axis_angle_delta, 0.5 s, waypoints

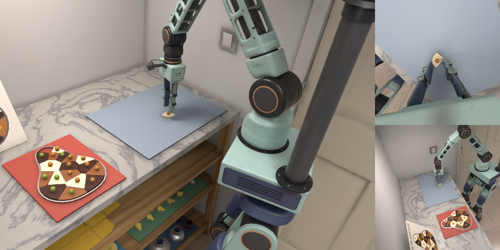R 433 -205 68, 0 0 -100, 82 -57 0, 31. Base. Camera -31 780 719, 29 -77 -56, -90 -42 10

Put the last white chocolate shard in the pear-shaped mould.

position: 0.0 0.1 -2.6; gripper: 0.0
base: 0.0 0.0 0.0
